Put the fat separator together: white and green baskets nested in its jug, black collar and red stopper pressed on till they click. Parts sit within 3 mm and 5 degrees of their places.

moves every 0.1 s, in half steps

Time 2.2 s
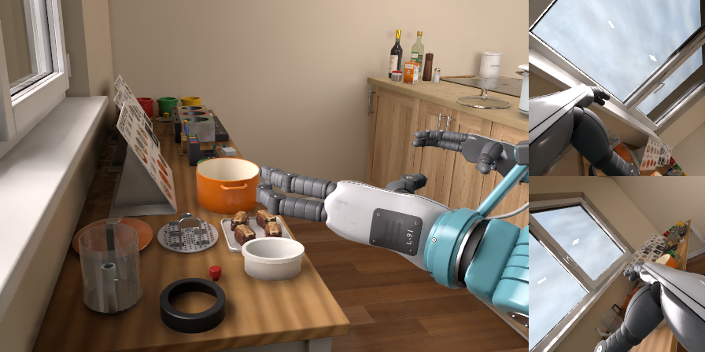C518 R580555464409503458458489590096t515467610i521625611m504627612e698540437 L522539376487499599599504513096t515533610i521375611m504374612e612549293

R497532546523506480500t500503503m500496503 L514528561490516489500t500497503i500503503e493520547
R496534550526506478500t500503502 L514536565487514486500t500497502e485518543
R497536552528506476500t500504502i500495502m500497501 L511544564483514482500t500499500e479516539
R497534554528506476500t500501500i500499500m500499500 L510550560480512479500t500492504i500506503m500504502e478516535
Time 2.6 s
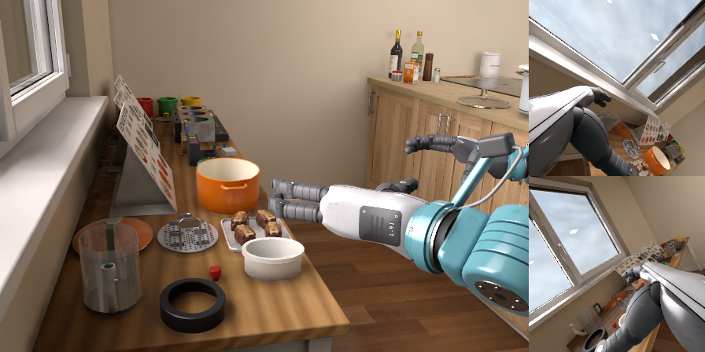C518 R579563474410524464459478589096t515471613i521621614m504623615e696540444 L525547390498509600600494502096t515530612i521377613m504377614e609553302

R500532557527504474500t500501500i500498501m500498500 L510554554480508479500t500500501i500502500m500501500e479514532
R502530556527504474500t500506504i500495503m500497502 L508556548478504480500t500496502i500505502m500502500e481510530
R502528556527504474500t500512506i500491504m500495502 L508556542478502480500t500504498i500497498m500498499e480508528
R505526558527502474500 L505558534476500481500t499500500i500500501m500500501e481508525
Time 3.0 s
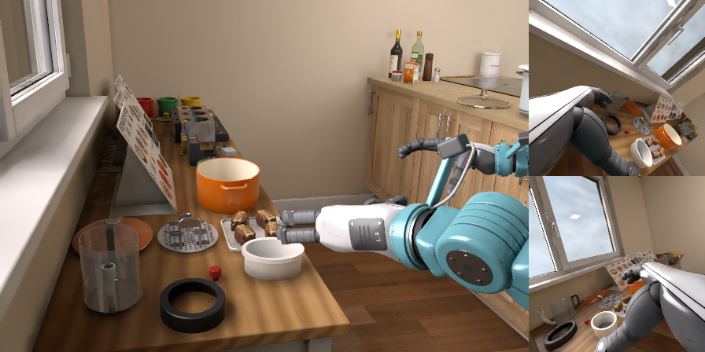C518 R580571487416547474456468584096t515477616i521615617m504619616e695538453 L527559401505523597598478500096t516527614i521382615m504379615e604556309

R506522559527502474500t500495497i500505498m500503499 L504558530476496481500t500495503i500503502m500502502e481508524
R506520559525502475500t500490495i500510496m500505498 L505556526477494482500t500490505i500508504m500505502e480506522
R507518559524500473500 L505558521475492483500t500503498i500497498m500498499e481504519
R510516560526498472500m500502499 L506558517475492483500e479502518
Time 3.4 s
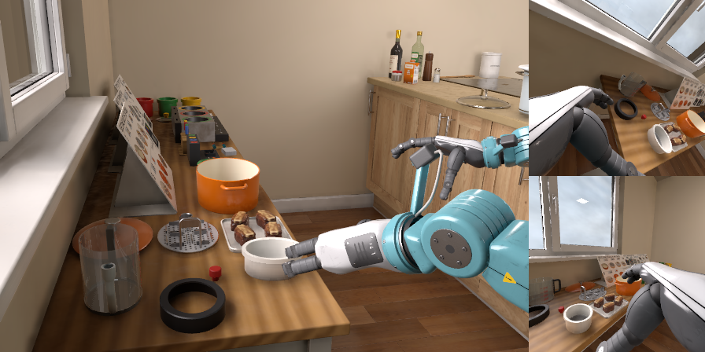C518 R581576500427566485450462578096t515472614i521622614m504622615e693533466 L528572406505539592594466509096t515522617i521385617m504381616e600557314

R512514561526498472500 L505554513476490485500e478502516
R512510561524498473500 L504554507475488488500e482502517
R513506563524498473500 L505552502475486489500e486502520
R515502562524498471500 L504550501475486489500e487502519
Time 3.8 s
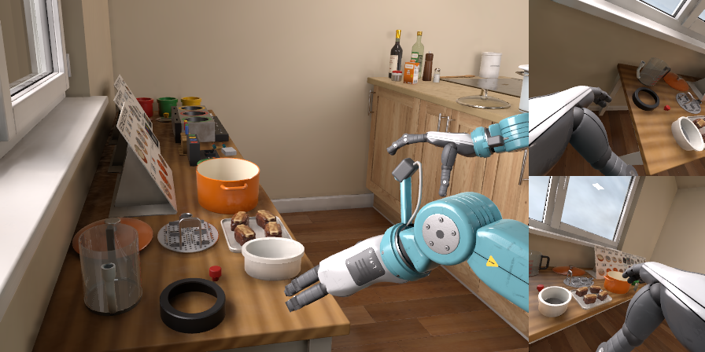C518 R584579514442581499440458569096t515471613i521622614m504623615e691524478 L528584408502554584588459524096t515529613i521378613m504377615e596557317

R517500562522496471500 L504548499476486491500e486502522
R517496562522494471500 L504546494477484493500e487502519
R519494561522494471500 L506544492475482494500e487502517
R519488561521494469500 L504540488475482496500e485500518
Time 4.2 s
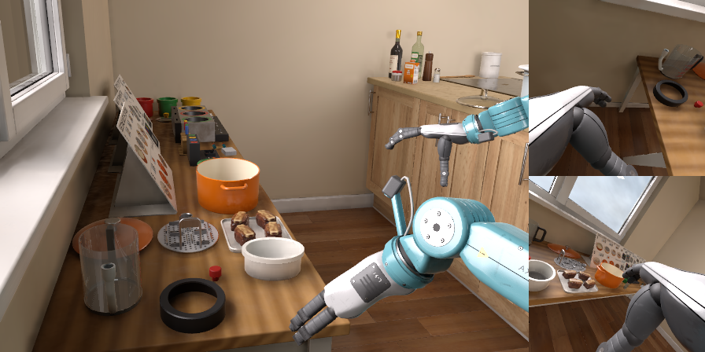C518 R588579528460591512430461559096t515471613i521622614m504623615e686510491 L529595406496568573582460542096t515529613i521378613m504377615e593558321

R521484561521494469500 L506538485476482498500e484498516
R521480561521492469500 L505534484477482500500e484498514
R523476560519492468500 L504530482476480504500e484500516
R525470561519490468500 L506528481477480506500e484500516
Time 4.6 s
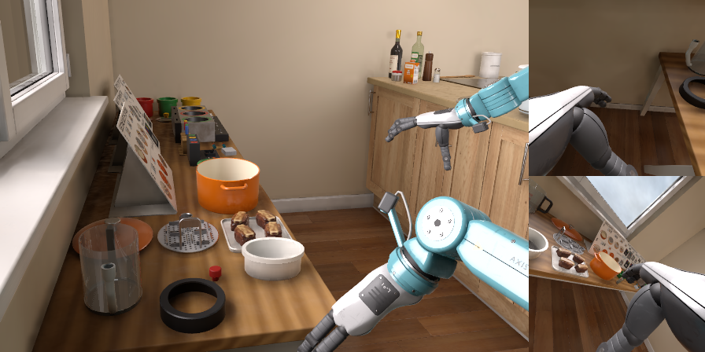C518 R593575542480595525419470550096t515471613i521622614m504623615e679495499 L530603402487580559574469559096t515529613i521378613m504377615e590557324

R526466559517490469500 L508524480479482505500e484498514
R527462554517488469500 L507520478477482508500e489498518
R527458554517488469500 L505516477478482510500
R526456550515488470500 L506512479480484511500
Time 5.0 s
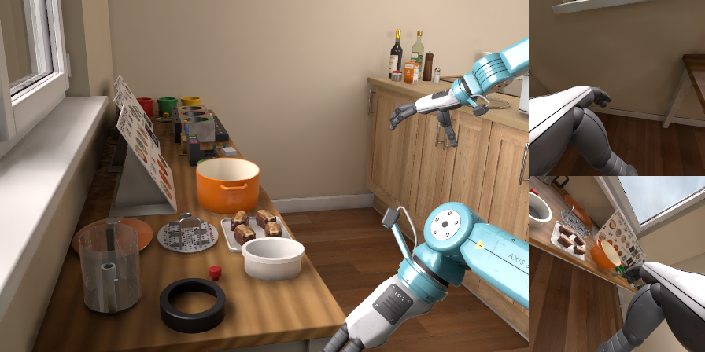C518 R600567555499593536410483539096t515471613i521622614m504623615e677487502 L531608397475587542567484573096t515529613i521378613m504377615e588557328

R522452545514486472500 L506508481483484512500
R519454538511486475500 L507506483485486512500
R519460531509488478500 L506502485487490511500
R511474520506492485500 L503502490492494507500
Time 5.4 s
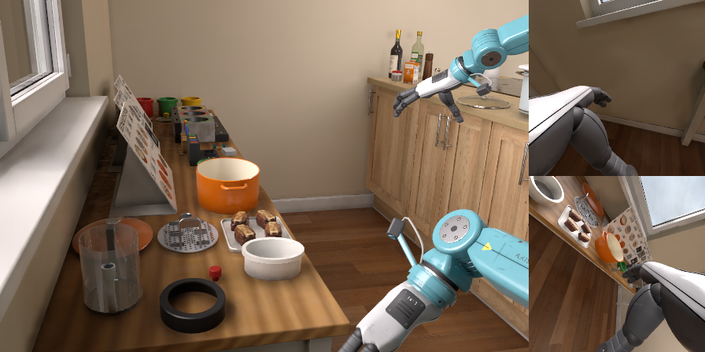C518 R604558563510589544405496531096t515471613i521622614m504623615e677482502 L532609393465589530560496580096t515529613i521378613m504377615e590557332

R505488509
hold
hold
hold
B501497502
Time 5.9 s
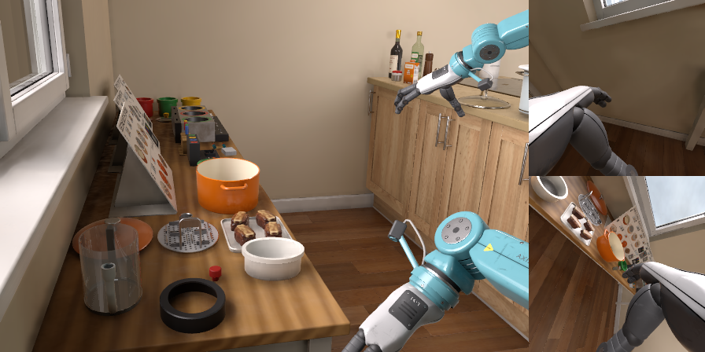C518 R605555565513588546404500528096t515471613i521622614m504623615e676481502 L532609392463589528559500581096t515529613i521378613m504377615e591557332

B505491506
B510482511
B515473517
B520464522
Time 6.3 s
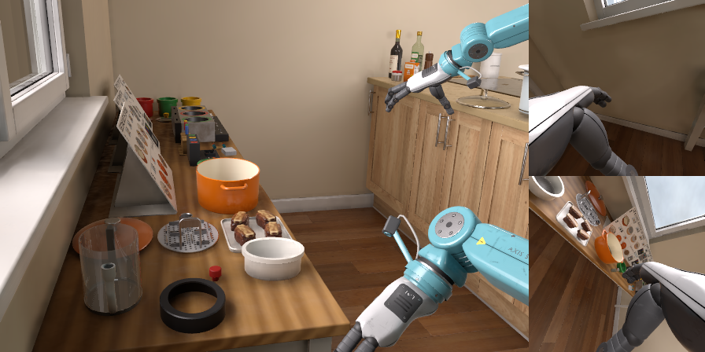C518 R600555570512588546403500526096t515471613i521622614m504623615e672481512 L531609395462589527557499582096t515529613i521378613m504377615e592557339

B524458526
L501500502 B527452529
B529448532
B531445535
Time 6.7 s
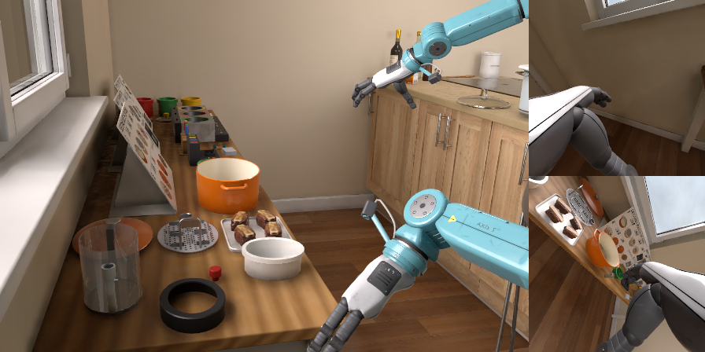C518 R579555593508588547401500516096t515471613i521622614m504623615e658481539 L528609412460589523549499587096t515529613i521378613m504377615e593557360

B532444536
B533444536
B532445535
B530447533
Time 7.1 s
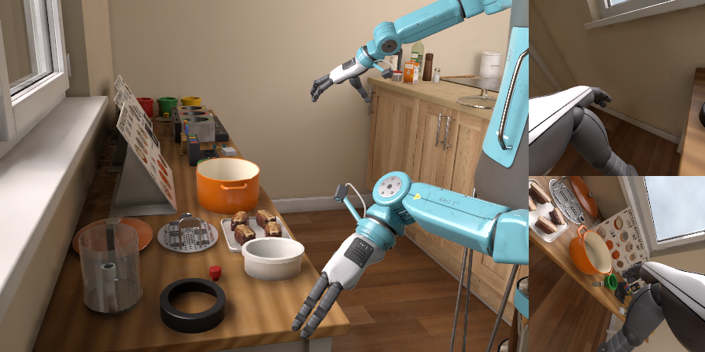C518 R556555612503588548400500507096t515471613i521622614m504623615e637481570 L522609427458589519540499592096t515529613i521378613m504377615e593557385

B528451530
B525457527
B520463524
B516471519
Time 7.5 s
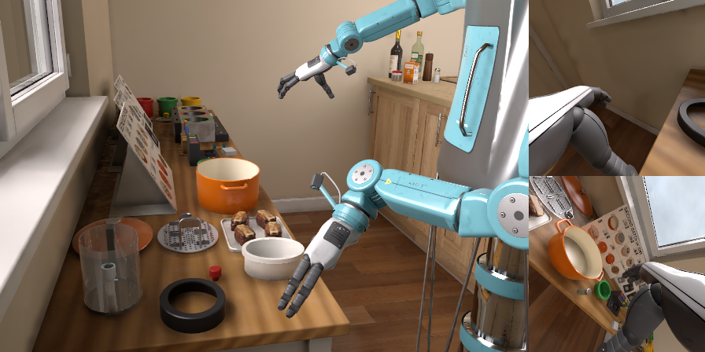C518 R530556630498588547400500497096t515471613i521622614m504623615e618481592 L515609443456589514530500595096t515529613i521378613m504377615e590557404

B512479513
B507488508
B502494503
B501493504
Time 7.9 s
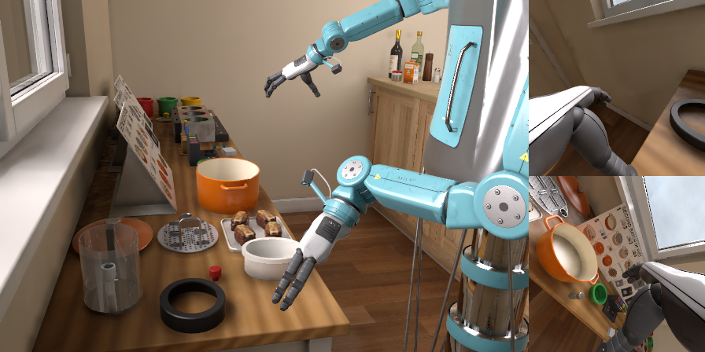C518 R523556634497588547400500494096t515471613i521622614m504623615e611481599 L513609447456589513528500596096t515529613i521378613m504377615e589557411

B502485508
B504473514
B506463519
B508455524
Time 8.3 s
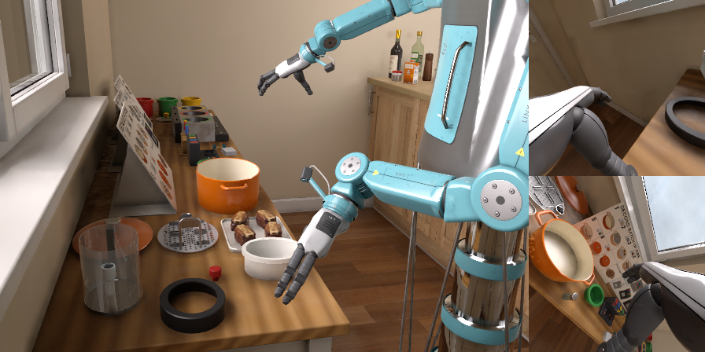C518 R517555639495588548400500491096t515471613i521622614m504623615e606481610 L514609451455589512525499597096t515529613i521378613m504377615e591557420

B509448528
B510443531
B511439533
B512437534
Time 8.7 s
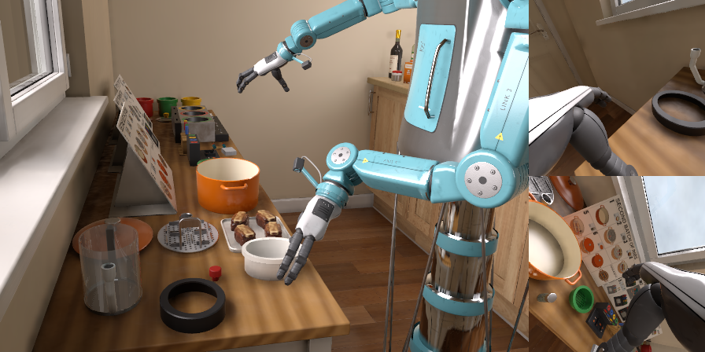C518 R497555657491588547402500481096t515471613i521622614m504623615e590481634 L513609469454589507515499599096t515529613i521378613m504377615e593557444

B512436535
B512436535
B512438533
B511443531
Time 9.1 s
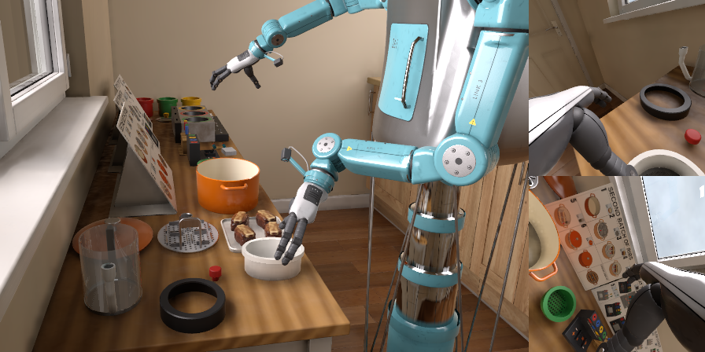C518 R474555672486588545405500470096t515471613i521622614m504623615e569481659 L510609488454589502504499600096t515529613i521378613m504377615e592557471

B509448528
B508455525
B506463520
B505472515
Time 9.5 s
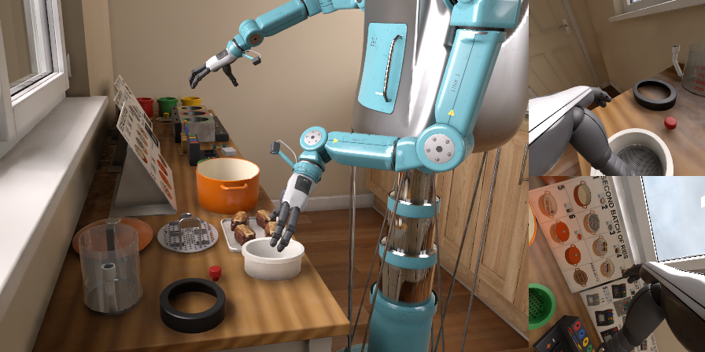C518 R457556682482588544407500463096t515471613i521622614m504623615e552481676 L506609501454589498496500600096t515529613i521378613m504377615e590557490

B503481510
B501491505
hold
hold
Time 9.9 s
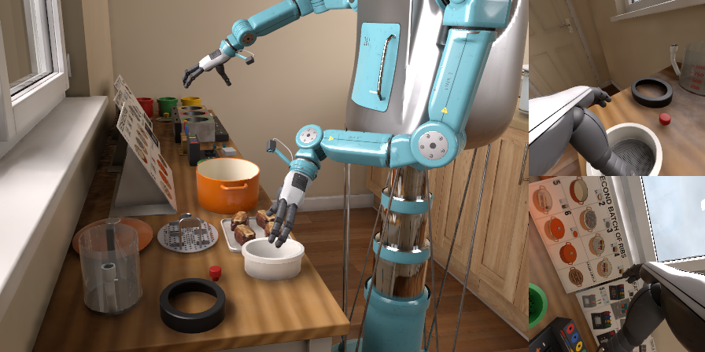C518 R452556684481588544408500461096t515471613i521622614m504623615e547481680 L506609504454589498494500600096t515529613i521378613m504377615e589557495

hold
hold
hold
hold
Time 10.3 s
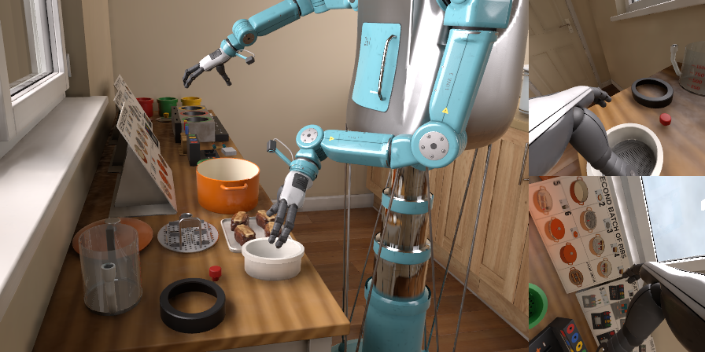C518 R452556684481588544408500461096t515471613i521622614m504623615e548481680 L506609504454589498494499600096t515529613i521378613m504377615e589557495

hold
R509482501500506500500 L504516507
R518464502502512499500 L509532514500502500500
R522456501503514501500 L512538515
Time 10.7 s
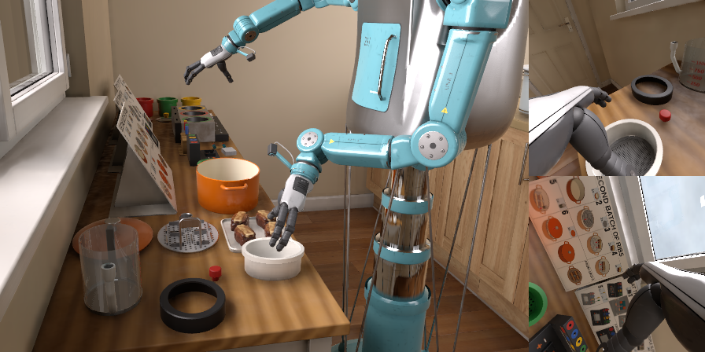C518 R454552684483588545406500465096t515471613i521622614m504623615e548475680 L506613505454589498495499600096t515529613i521378613m504377615e589557496

R519464500503510501500 L511532513500502500500e494500500
R511480501500506500500 L507518508
hold
R500500500
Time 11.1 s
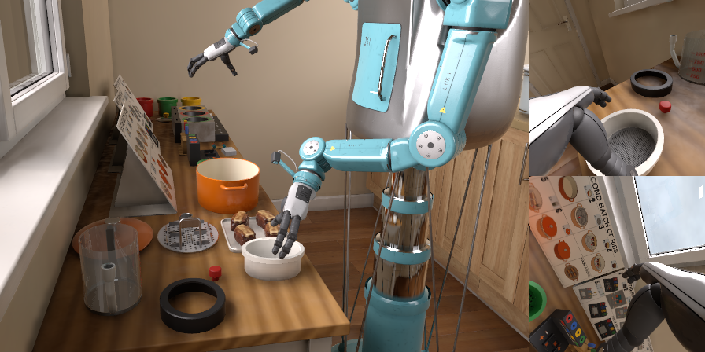C518 R457547684485587546405500470096t515471613i521622614m504623615e549469679 L508617507454589498495500600096t515529613i521378613m504377615e588557496

L500500500
L500502500t500499501i500501501m500503502
L500508500t500496502i500503503m500505504
L500516500498500501500t500496502i500504503
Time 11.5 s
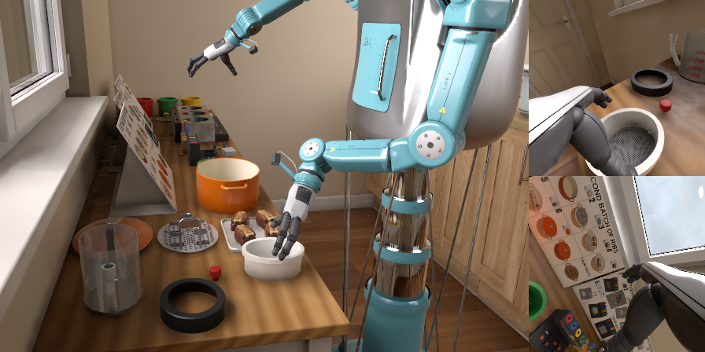C518 R457547684485587546405500470096t515471613i521622614m504623615e549469679 L508618507454589498495500600096t515527614i521380615m504380617e588557496

L500524500t500497502i500505504m500505504
L501526502t500499501i500505504m500505504e484498497
L500522500i500505503m500506503e482498491
L499516498t500498501i500507504m500506503e487498492
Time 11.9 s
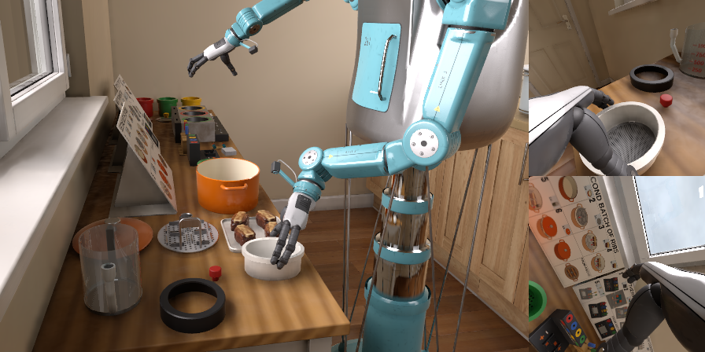C518 R457547684485587546405500470096t515471613i521622614m504623615e549469679 L508623507453588497495501600096t515525616i521386619m504387622e585557496

L500508500t500496502i500507504m500506503
Lt500496503m500505503
Lt500496503i500499499m500505502
Lt500501500m500505501
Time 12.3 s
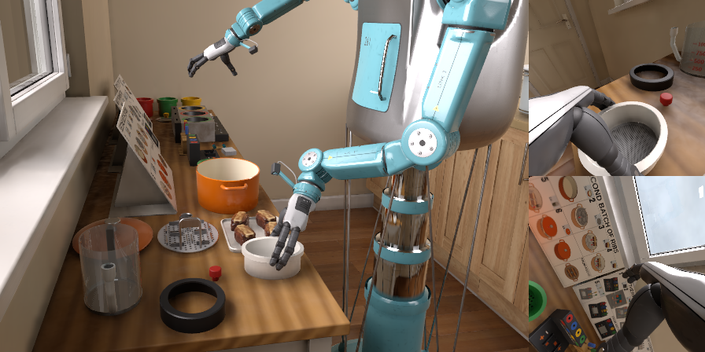C518 R457547684485587546405500470096t515471613i521622614m504623615e549469679 L508624507453588497495500600096t515522618i521390622m504392625e585556495

Lm500505501
Lm500505500
Lt500490504i500505502m500503501
Lt500481506i500510504m500504501
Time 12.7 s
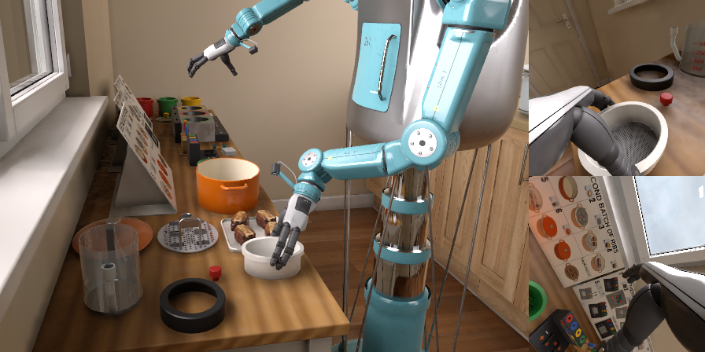C518 R457547684485587546405500470096t515471613i521622614m504623615e549469679 L508624507453588498495500600096t515520619i521390621m504396625e585556495

Lt500475506i500514504m500507501
Lt500479505m500510501
Lt499482504i499514504
Lm501512501
L500498500
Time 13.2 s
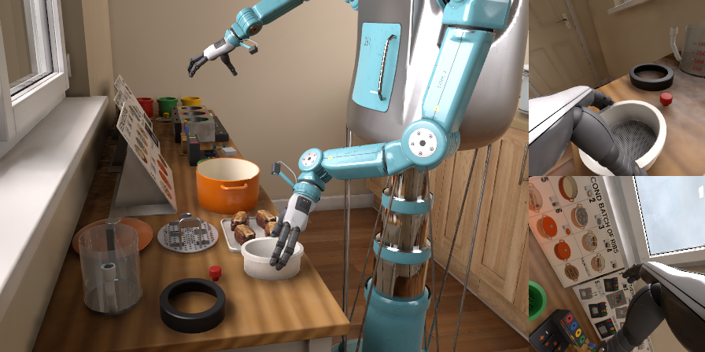C518 R457547684485587546405500470096t515471613i521622614m504623615e549469679 L508624507453588498495500600096t516516621i521390621m504395625e585556495

L495478498499502498500
L487456494499504498500
L479438488500514500500
L471426484501524502500
